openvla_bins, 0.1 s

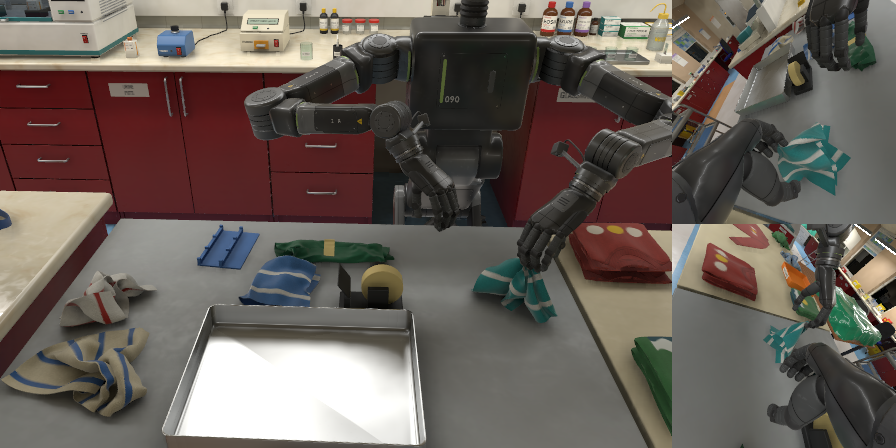R 202 -15 1195, 0 87 49, 79 30 -54, 50, tips 15 14 124, 21 79 125, 4 79 125, -12 80 122, -28 82 109. L 389 60 1078, 1 86 51, 90 -22 37, 52, tips 15 -14 124, 21 -82 125, 4 -82 125, -13 -80 122, -28 -82 110. Base. Camera 1520, 0 -86 -51

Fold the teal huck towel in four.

126 128 128 130 137 133 141 128 128 128 128 128 128 128 129 128 128 129 128 128 129 128 131 127 129 127 121 125 150 128 129 128 128 128 128 128 127 129 128 127 128 128 128 128 128 128 128
